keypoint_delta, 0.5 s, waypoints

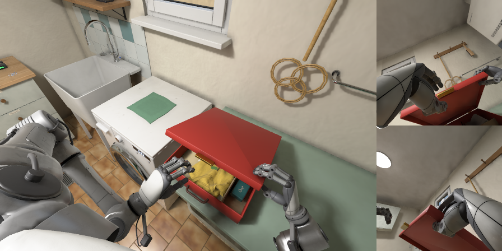R 220 511 272, -79 3 61, 20 -93 31, 10, tips 16 37 134, 25 63 135, 6 64 135, -12 63 132. L -4 505 270, 75 39 53, -25 91 -32, 36, tips 14 -25 135, 25 -77 135, 7 -77 135, -11 -77 131. Base. Head 26 46. Camera 762, 0 72 70, 100 0 0

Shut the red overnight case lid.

R494521495501503500494521492t502521493i498490496m500495499r500497499 L500500500t500500500i500500499 B500500500
